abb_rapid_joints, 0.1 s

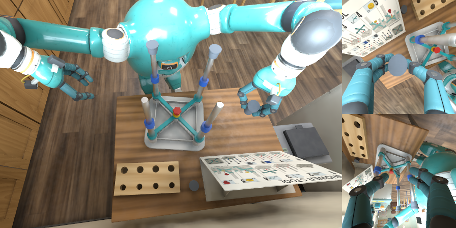R joints 121 131 -58 113 148 -103 -152, 300 -361 366, 0 48 -88, -100 -1 -1, 44, tips 0 -31 145, 12 30 147, -12 30 146. L joints 146 55 -76 77 -68 102 -81, 553 87 375, 9 -9 -99, -77 -64 -1, 19, tips 0 18 144, 12 -18 146, -12 -19 145. Torso joints 313. Base. Camera 669 -243 787, -40 20 -89, 38 92 4
T_ROB_R: MoveAbsJ [121.5,130.9,-58.1,113.4,147.5,-103.2,-151.8], vmax, fine, tool0;
T_ROB_R: g_MoveTo 44.2;
T_ROB_R: Set_thumb [0.0,-31.1,145.3];
T_ROB_R: Set_index [11.5,30.3,146.9];
T_ROB_R: Set_middle [-11.5,30.0,146.4];
T_ROB_L: MoveAbsJ [146.0,55.1,-76.2,77.4,-67.8,102.4,-81.3], vmax, fine, tool0;
T_ROB_L: g_MoveTo 19.2;
T_ROB_L: Set_thumb [0.0,17.9,144.1];
T_ROB_L: Set_index [11.5,-17.8,145.6];
T_ROB_L: Set_middle [-11.5,-19.0,145.3];
Set_torso [313.2];
Set_base [0.0,0.0,0.0];

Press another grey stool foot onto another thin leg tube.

T_ROB_R: MoveAbsJ [121.5,131.0,-58.2,113.4,147.5,-103.2,-151.9], vmax, fine, tool0;
T_ROB_R: g_MoveTo 44.6;
T_ROB_R: Set_thumb [0.0,-30.7,145.4];
T_ROB_R: Set_index [11.5,30.2,147.3];
T_ROB_R: Set_middle [-11.5,30.3,146.5];
T_ROB_L: MoveAbsJ [151.9,48.5,-75.8,68.2,-66.3,107.5,-80.6], vmax, fine, tool0;
T_ROB_L: g_MoveTo 4.4;
T_ROB_L: Set_thumb [0.0,-5.1,133.1];
T_ROB_L: Set_index [11.5,0.7,138.5];
T_ROB_L: Set_middle [-11.5,0.7,137.4];
